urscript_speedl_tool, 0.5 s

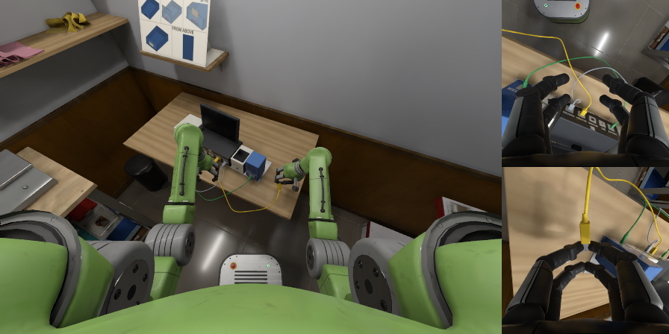R 141 704 379, -38 91 18, -92 -39 6, 2, tips 18 -8 147, 18 10 146, -18 4 146, -18 -7 146. L -195 643 361, 0 100 0, -100 0 1, 48, tips 19 32 147, 18 -32 146, -18 -32 147, -18 32 146. Base. Camera 807, 0 84 53, 100 0 0

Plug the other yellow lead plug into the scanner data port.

speedl(in_tool([0.079, 0.178, 0.065, -0.27, -0.20, 0.42]), a=5) # right
rq_move(255) # right
set_thumb([0.000, 0.011, -0.008]) # right
set_index([0.000, -0.015, -0.011]) # right
set_middle([0.000, -0.016, -0.013]) # right
set_ring([0.000, 0.016, -0.011]) # right
speedl(in_tool([0.008, -0.044, 0.030, 0.56, -0.16, 0.33]), a=5) # left
rq_move(157) # left
set_thumb([0.000, 0.000, 0.000]) # left
set_index([0.000, 0.000, 0.000]) # left
set_middle([0.000, 0.000, 0.000]) # left
set_ring([0.000, 0.000, 0.000]) # left
set_base([0.000, 0.000, 0.000])
